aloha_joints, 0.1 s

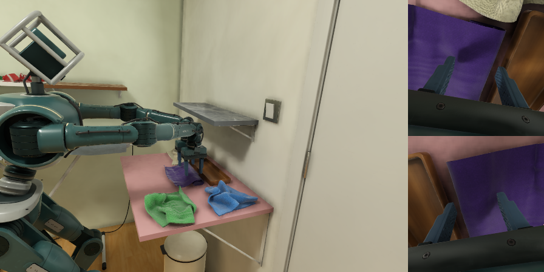R joints 90 2 -101 39 97 -82 -54, 619 -58 44, 4 -1 -100, -100 -1 -4, 62. L joints 90 1 -101 35 98 -82 -57, 626 63 44, 3 -1 -100, 100 0 3, 62. Torso joints 331. Base. Camera 230 -996 490, 40 88 -26, 91 -40 7
[1.566, 0.014, -1.754, 0.608, 1.710, -1.434, -0.987, 0.56, 1.577, 0.030, -1.768, 0.679, 1.701, -1.427, -0.939, 0.56, 0.331, 0.000, 0.000, 0.000]

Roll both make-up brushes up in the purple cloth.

[1.551, 0.012, -1.755, 0.603, 1.702, -1.422, -0.988, 0.56, 1.563, 0.028, -1.769, 0.675, 1.693, -1.415, -0.940, 0.56, 0.331, 0.000, 0.000, 0.000]
